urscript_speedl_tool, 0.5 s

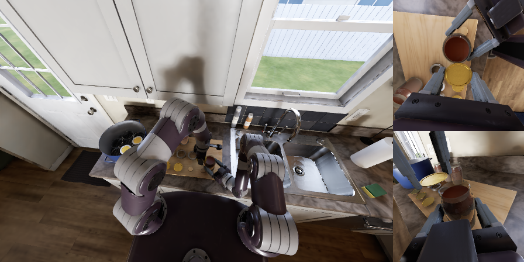R 93 787 354, -59 26 76, 79 0 61, 75. L 32 718 364, 0 100 0, -23 0 -97, 61. Base. Camera 903, 0 78 62, 100 0 0

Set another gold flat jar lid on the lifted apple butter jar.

speedl(in_tool([0.000, 0.001, 0.000, 0.00, 0.00, 0.00]), a=5) # right
rq_move(81) # right
speedl(in_tool([0.093, -0.025, 0.010, 0.00, 0.00, 0.00]), a=5) # left
rq_move(119) # left
set_base([0.000, 0.000, 0.000])
